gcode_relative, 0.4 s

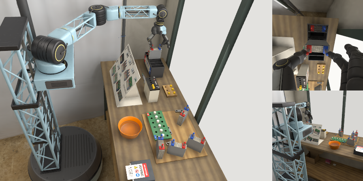R 815 404 246, 1 0 -100, 100 0 1, 66, tips 0 -47 176, 30 95 176, 0 43 178, -30 95 176. Base. Camera 257 -1061 1168, 20 70 -68, 98 -21 8

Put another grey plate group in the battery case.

G91 G1 X-0.4 Y0.3 Z-38.1 A0.0 B0.0 C0.0 S51.9
